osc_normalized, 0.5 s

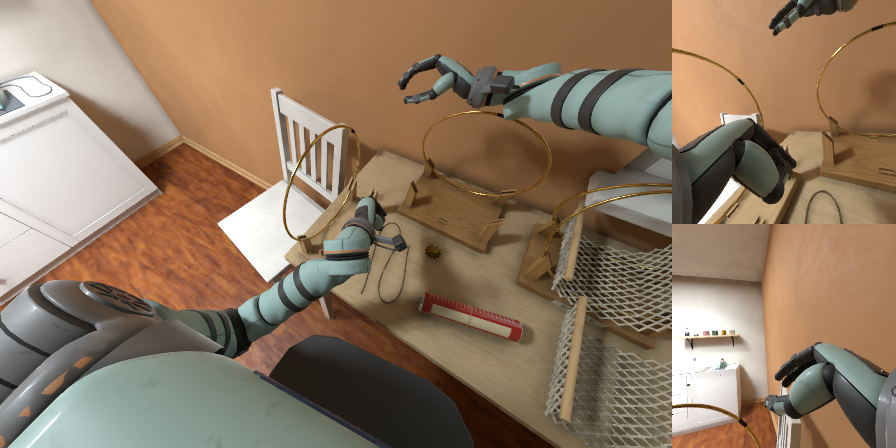R 621 112 1110, -34 83 -45, 71 54 45, 22, tips 13 22 105, 18 56 106, 3 57 105. L 473 90 899, 55 -36 -75, -77 -56 -30, 0, tips 17 -37 68, 15 -39 104, 5 -37 63. Base. Head 24 49. Camera 134 38 1353, 50 26 -83, 40 -91 -5

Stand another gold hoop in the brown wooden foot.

[-0.005, -0.021, 0.005, 0.004, -0.001, 0.000, 0.47, 0.000, 0.000, 0.000, 0.000, 0.000, 0.000, 0.000, 0.000, 0.000, -0.004, -0.016, 0.004, 0.003, -0.001, 0.000, 1.00, 0.000, 0.000, 0.000, 0.000, 0.000, 0.000, 0.000, 0.000, 0.000, -0.004, 0.274, 0.101, 0.000, 0.000]
